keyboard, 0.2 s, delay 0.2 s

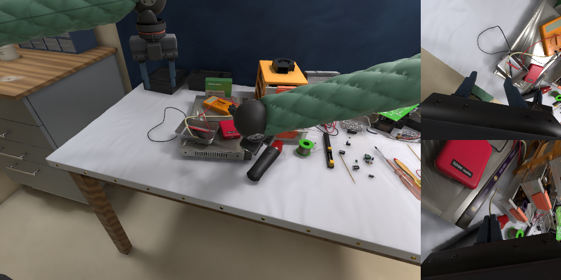R 158 428 510, 30 77 55, 52 -62 59, 3. L -141 256 562, 0 100 -1, 98 0 20, 60. Camera 1233, 0 64 77, 100 0 0

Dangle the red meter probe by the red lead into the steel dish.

R> x3
